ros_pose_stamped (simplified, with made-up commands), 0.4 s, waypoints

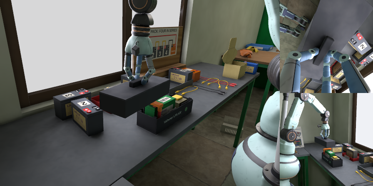R 370 203 225, 4 3 -100, 98 21 4, 10, tips 0 -30 145, 8 2 147, -1 1 145. Base. Camera -140 639 438, 69 -62 -37, -65 -76 4
pose: {position: {x: 0.3704, y: 0.2028, z: 0.2249}, orientation: {x: 0.629, y: 0.777, z: 0.025, w: 0.005}}
gripper: {position: 0.0101}
thumb: {thumb_x: 0.0000, thumb_y: -0.0296, thumb_z: 0.1447}
index: {index_x: 0.0079, index_y: 0.0019, index_z: 0.1465}
middle: {middle_x: -0.0006, middle_y: 0.0011, middle_z: 0.1453}
base: {forward: 0.0000, left: 0.0000, turn_left: 0.000}

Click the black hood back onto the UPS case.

pose: {position: {x: 0.3891, y: 0.0564, z: 0.2287}, orientation: {x: 0.663, y: 0.748, z: 0.027, w: 0.013}}
gripper: {position: 0.0470}
thumb: {thumb_x: 0.0000, thumb_y: 0.0081, thumb_z: 0.1226}
index: {index_x: -0.0352, index_y: -0.0205, index_z: 0.0933}
middle: {middle_x: 0.0389, middle_y: -0.0220, middle_z: 0.0918}
base: {forward: 0.0001, left: 0.0000, turn_left: 0.000}
